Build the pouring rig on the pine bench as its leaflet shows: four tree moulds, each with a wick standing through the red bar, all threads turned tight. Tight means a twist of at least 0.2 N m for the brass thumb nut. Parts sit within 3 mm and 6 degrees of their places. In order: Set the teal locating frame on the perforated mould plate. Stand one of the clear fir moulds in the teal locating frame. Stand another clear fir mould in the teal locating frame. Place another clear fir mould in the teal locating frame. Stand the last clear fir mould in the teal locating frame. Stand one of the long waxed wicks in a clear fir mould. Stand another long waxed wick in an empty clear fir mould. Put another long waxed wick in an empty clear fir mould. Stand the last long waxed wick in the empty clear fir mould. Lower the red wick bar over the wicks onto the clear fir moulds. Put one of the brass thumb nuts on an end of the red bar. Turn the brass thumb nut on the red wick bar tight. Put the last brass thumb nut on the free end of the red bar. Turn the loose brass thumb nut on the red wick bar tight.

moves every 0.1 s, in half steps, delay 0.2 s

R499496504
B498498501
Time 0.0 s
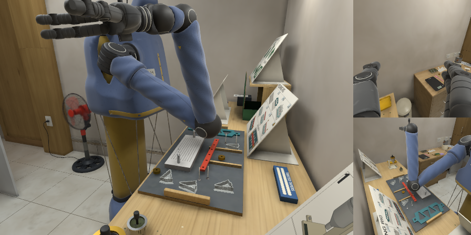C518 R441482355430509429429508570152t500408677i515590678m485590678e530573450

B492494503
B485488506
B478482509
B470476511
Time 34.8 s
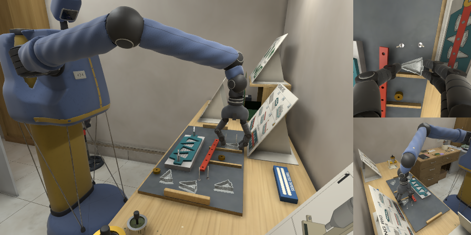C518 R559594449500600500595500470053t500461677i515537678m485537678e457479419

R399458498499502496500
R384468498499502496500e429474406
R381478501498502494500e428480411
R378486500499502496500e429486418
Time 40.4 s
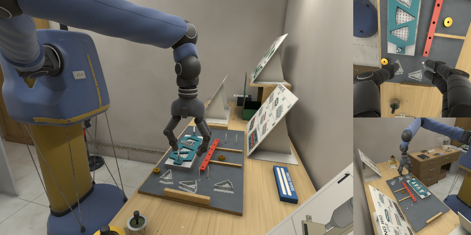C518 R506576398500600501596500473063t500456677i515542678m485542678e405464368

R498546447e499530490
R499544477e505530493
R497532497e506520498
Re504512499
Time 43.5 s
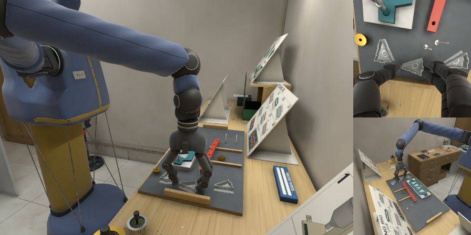C518 R505595382500600500597500476055t500461677i515538678m485538678e403474364

Rt500507498i500495499m500496499
Rt500509498i500494499m500494499
R500494503
R500476503t500509498i500493498m500493498e500490503
R498456501e498480504
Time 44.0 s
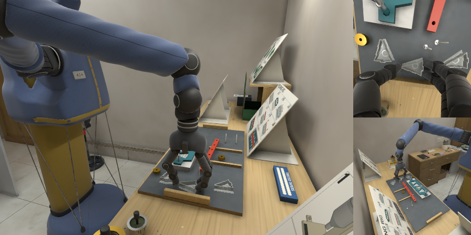C518 R505595382500600500597500476053t500462677i515538678m485538678e403474364

R497442503m500493499e495476504
R498438504e497476505
R501436510e498476507
R498436523499500498500e495472507
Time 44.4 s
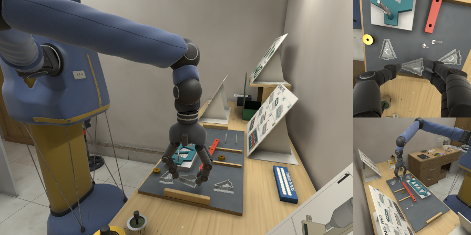C518 R505588382500600500597500476052t500462677i515537678m485537678e401470364

R494444552499502498500
R489456580499506496500
R488474601498506494500
R486488611498506494500e512496508
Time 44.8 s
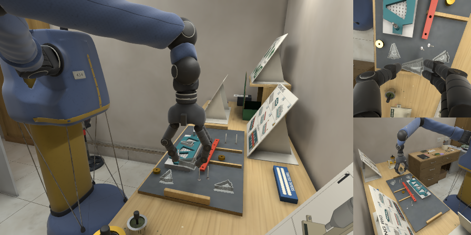C518 R505575387502600500597498476052t500462677i515537678m485538678e400463365

R486498614499506493500e519496513
R486506608499506493500e523504512
R490522591501506494500e527514511
R491536570500504497500
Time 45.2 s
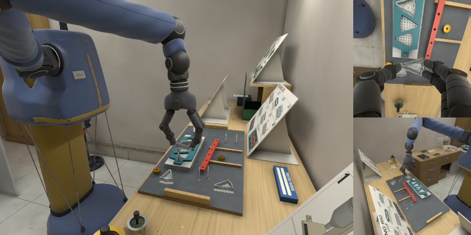C518 R502572410507600497595493471052t500462677i515537678m485537678e401461367

R493544542502502499500
R496542524
R498538510
R498528504
